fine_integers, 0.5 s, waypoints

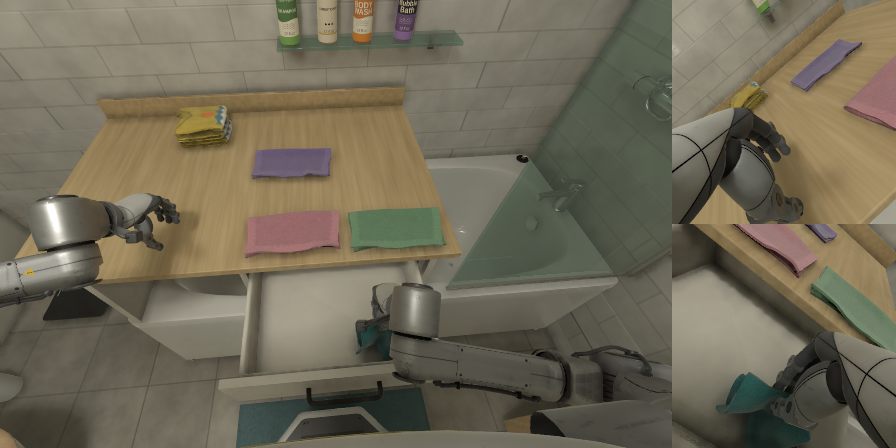R 365 -132 827, -22 0 -97, 97 1 -22, 4, tips 17 41 134, 25 61 135, 7 62 136, -11 55 132. L 574 353 953, 9 -2 -100, -98 17 -9, 55, tips 13 -15 134, 25 -87 135, 6 -87 135, -12 -87 131. Base. Head -5 52. Camera 129 -5 1514, 61 -5 -79, -8 -100 0
36466,-13196,82684,-20966,-21087,2427,433,1699,4095,13382,2466,6069,13532,672,6227,13583,-1109,5549,13173,57355,35287,95283,-19908,23591,-1074,5512,1278,-1525,13410,2491,-8656,13528,648,-8659,13547,-1167,-8675,13106,0,0,0,-849,9077

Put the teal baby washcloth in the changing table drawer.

42815,-13196,76483,-21323,-21394,1825,0,1792,5465,12911,2316,5254,13240,622,5767,13369,-1111,5571,13165,57363,35298,95282,-19907,23592,-1074,5545,1299,-1558,13410,2489,-8674,13530,646,-8669,13547,-1163,-8624,13111,5,3,1,-846,9076
